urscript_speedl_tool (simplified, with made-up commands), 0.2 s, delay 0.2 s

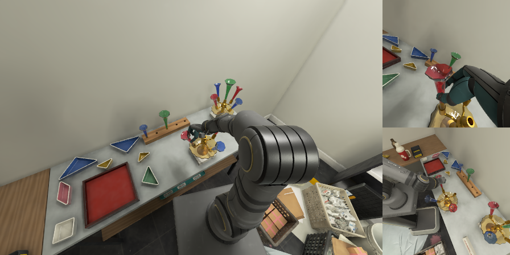R 11 548 394, -32 92 -22, -53 2 85, 6, tips 13 26 104, 13 53 105, 5 37 56. Camera 769, 2 76 65, 100 -3 0

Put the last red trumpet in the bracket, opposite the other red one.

speedl(in_tool([-0.003, -0.001, 0.001, 0.00, 0.00, 0.00]), a=5)
rq_move(255)
set_thumb([0.000, 0.000, 0.000])
set_index([0.000, 0.000, 0.000])
set_middle([0.000, 0.000, 0.000])
